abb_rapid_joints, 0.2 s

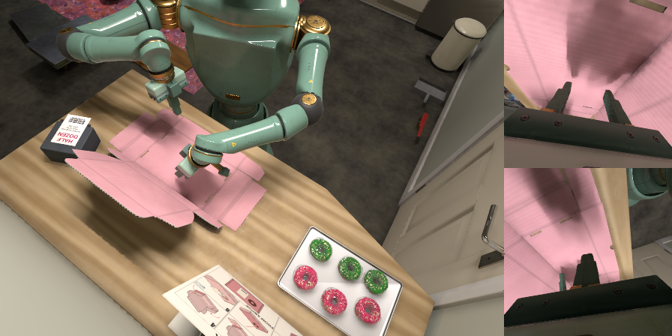R joints 97 46 -68 132 131 -114 66, 412 -129 137, 10 21 -97, -84 54 3, 0. L joints 102 8 -95 67 138 -82 -37, 551 -66 45, -19 -44 -88, 92 -40 -1, 60. Torso joints 214. Base. Camera 1021 161 873, -53 -2 -85, -18 98 8
T_ROB_R: MoveAbsJ [97.4,45.7,-67.7,131.6,131.2,-114.4,66.1], vmax, fine, tool0;
T_ROB_R: g_MoveTo 0.0;
T_ROB_L: MoveAbsJ [101.8,7.9,-94.8,67.0,138.0,-81.6,-36.5], vmax, fine, tool0;
T_ROB_L: g_MoveTo 59.7;
Set_torso [213.9];
Set_base [0.0,0.0,0.0];

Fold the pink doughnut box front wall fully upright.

T_ROB_R: MoveAbsJ [95.4,36.4,-73.9,136.7,123.7,-112.7,73.6], vmax, fine, tool0;
T_ROB_L: MoveAbsJ [99.7,7.9,-94.9,66.7,135.9,-79.9,-37.8], vmax, fine, tool0;
Set_base [0.1,-0.1,0.0];
